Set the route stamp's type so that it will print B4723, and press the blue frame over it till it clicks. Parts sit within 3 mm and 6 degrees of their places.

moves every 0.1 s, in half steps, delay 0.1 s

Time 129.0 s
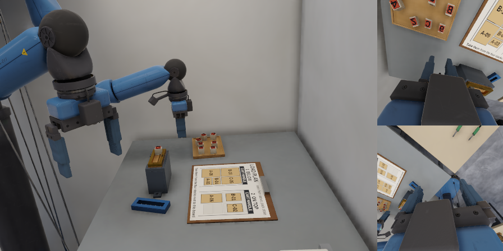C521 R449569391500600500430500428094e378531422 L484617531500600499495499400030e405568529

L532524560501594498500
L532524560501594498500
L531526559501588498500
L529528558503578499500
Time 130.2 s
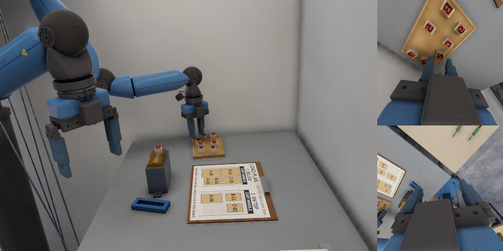C521 R449569391500600500430500428094e378531422 L495628552500600500413500450030e418564536

L501508498
L503516495500498500500
L502524497
L501526498
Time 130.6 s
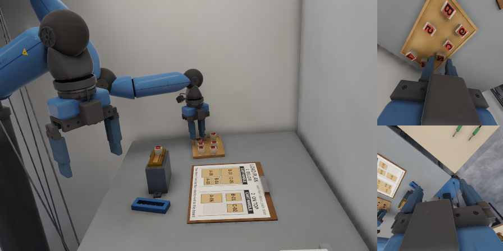C521 R449569391500600500430500428094e378531422 L496632551500600500414500450030e418564536

L498520499
L500512500500500500485
L500506500
hold
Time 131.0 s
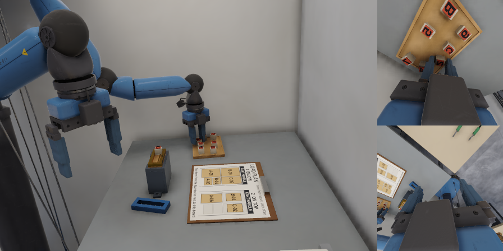C521 R449569391500600500430500428094e378531422 L496635551500600500414500450030e419563536

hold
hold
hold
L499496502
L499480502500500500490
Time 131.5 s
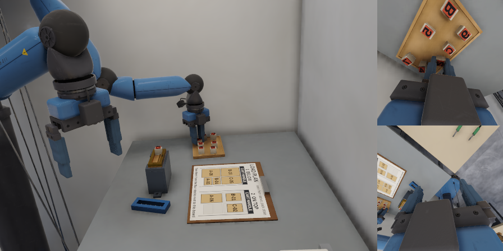C521 R449569391500600500430500428094e378531422 L496635551500600500414500450021e419563536

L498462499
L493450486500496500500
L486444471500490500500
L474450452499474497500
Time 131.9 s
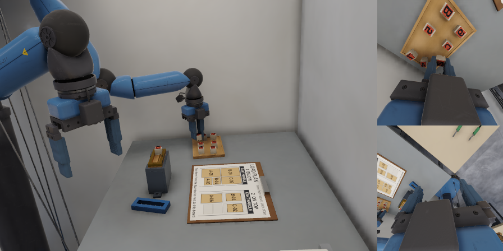C521 R449569391500600500430500428094e378531422 L496628550500600500414500449021e417564535

L468460436499456497500
L464466431498434496500
L466466429496418495500
L464468428495410497500
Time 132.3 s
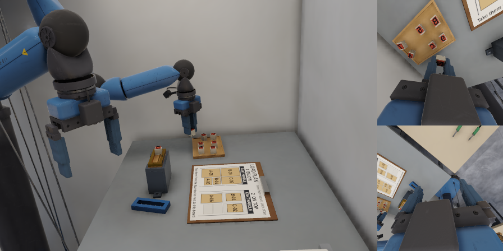C521 R449569391500600500430500428094e378531422 L489618538503600500436502424021e408567531

L466470429493408496500
L464470428493406496500
L464470428493408496500
L466470429492408494500
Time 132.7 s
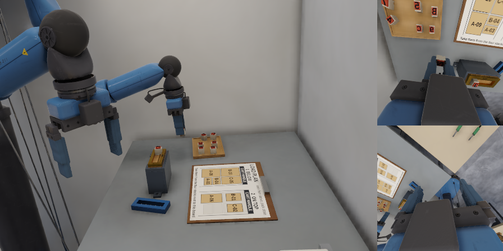C521 R449569391500600500430500428094e378531422 L480610520507600500508499400021e398570527

L466472429489408495500
L464472428489406495500
L464472428489408495500
L466476429488408497500
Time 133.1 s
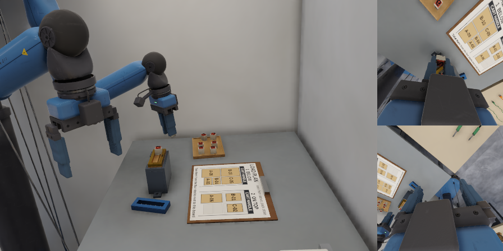C521 R449569391500600500430500428094e378531422 L473605506511599500564493424021e393570526

L468478433486412496500
L473484443488426497500
L478490457489442498500
L488500475494464498500
